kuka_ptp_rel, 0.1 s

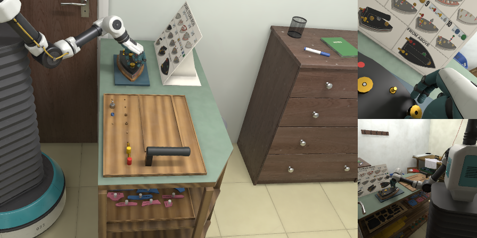R joints 26 2 81 -22 -78 40, 559 -308 75, -1 0 -100, 75 -66 -1, 29, tips 17 23 125, 24 67 125, 6 67 125, -10 40 66, -22 39 60. Torso joints 405. Base. Camera -529 -1423 979, 64 47 -61, 67 -73 13

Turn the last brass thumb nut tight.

PTP_REL {A1 -0.98, A2 -0.83, A3 1.57, A4 -0.78, A5 -0.57, A6 -0.12}
GRIP(18.7)
